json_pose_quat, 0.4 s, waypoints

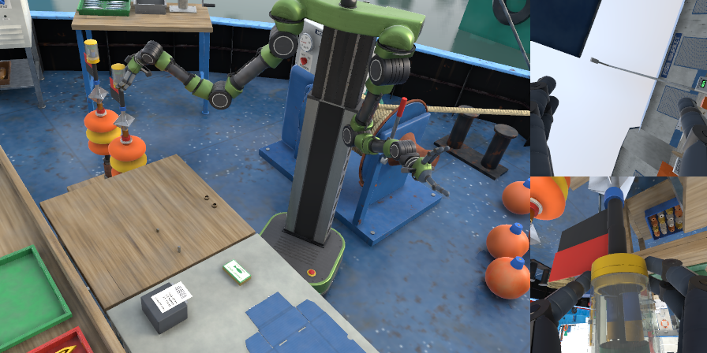R 332 -880 1153, 42 -47 -78, 74 67 0, 50, tips 0 -33 145, 12 34 146, -12 33 146. L 403 522 1298, 59 55 59, 43 40 -81, 126, tips 0 75 145, 12 -74 147, -12 -74 147. Base. Camera 1775 412 2178, -73 -28 -63, -43 90 10
{"right": {"position": [0.332, -0.880, 1.153], "rotation": [0.306, 0.383, 0.861, -0.135], "gripper": 0.050, "thumb": [0.000, -0.033, 0.145], "index": [0.012, 0.034, 0.146], "middle": [-0.012, 0.033, 0.146]}, "left": {"position": [0.403, 0.522, 1.298], "rotation": [0.817, -0.417, 0.182, -0.354], "gripper": 0.126, "thumb": [0.000, 0.075, 0.145], "index": [0.012, -0.074, 0.147], "middle": [-0.012, -0.074, 0.147]}, "base": [0.000, 0.000, 0.000]}

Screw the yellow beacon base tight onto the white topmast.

{"right": {"position": [0.333, -0.880, 1.155], "rotation": [0.295, 0.444, 0.832, -0.155], "gripper": 0.035, "thumb": [0.000, -0.016, 0.140], "index": [0.012, 0.018, 0.143], "middle": [-0.012, 0.018, 0.143]}, "left": {"rotation": [0.817, -0.418, 0.181, -0.354]}}
